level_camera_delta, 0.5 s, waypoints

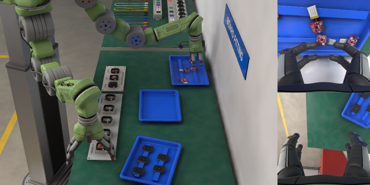R -161 895 964, 0 100 0, 99 0 13, 126, tips 18 -74 147, 18 74 147, -18 74 147, -18 -74 147. L 309 1042 1850, 13 99 5, -1 -5 100, 38, tips 18 30 134, 18 -23 130, -18 -23 130, -18 23 130. Base. Camera 1883, 0 55 83, 100 0 0

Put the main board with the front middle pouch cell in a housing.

R500500500i500500500m500500500r500500500 L491502492494499515497t500495497i500497501m500497501r500503501 B500500500
